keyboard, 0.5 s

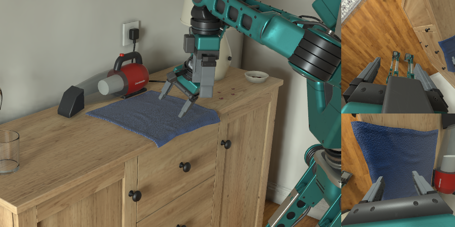R 35 627 1644, -38 88 28, -73 -48 49, 75. L 90 419 1233, 0 100 0, -12 0 99, 94. Camera 696, 2 37 93, 100 -4 0

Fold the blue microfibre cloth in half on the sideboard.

R> a10 f16 s104 i8 e3 j11
